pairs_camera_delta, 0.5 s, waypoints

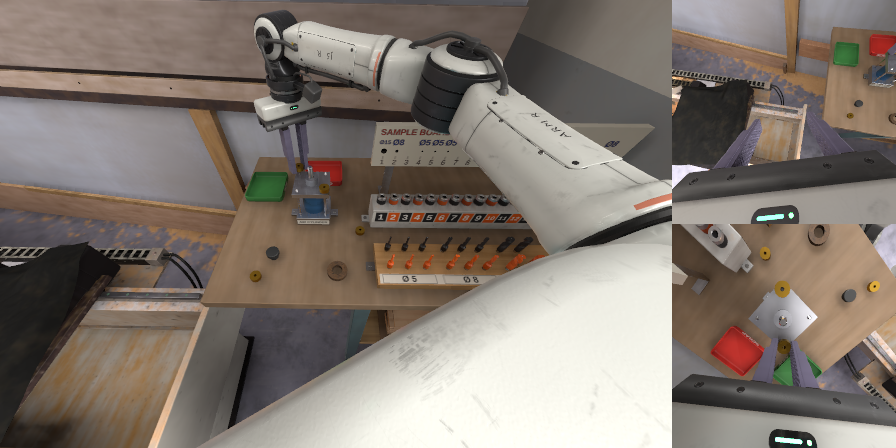R -96 -150 576, 0 64 77, -82 44 -36, 23. L -447 10 206, -14 19 97, 96 -23 18, 85. Base. Head -26 50. Camera 489, 0 -64 -77

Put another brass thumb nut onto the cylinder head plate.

R: position x=+0 y=+6 z=+7 rotation rx=+0.1 ry=-0.4 rz=+0.3 grip=-23 | L: position x=+0 y=+0 z=+0 | base forward=+0 left=+0 turn_left=+0.0
